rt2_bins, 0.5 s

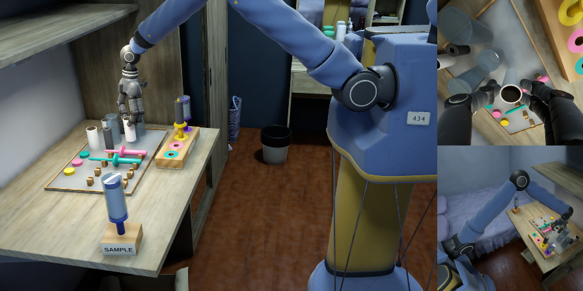R -202 -1058 1011, 7 -15 -99, 72 69 -5, 35, tips 0 -29 177, 15 28 178, -15 28 178. Base. Camera 1242 -714 1658, -88 1 -48, 3 100 -2

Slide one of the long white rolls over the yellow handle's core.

0 135 177 207 130 129 198 222 128 128 128 128 128 128 128 128 128 128 128 128
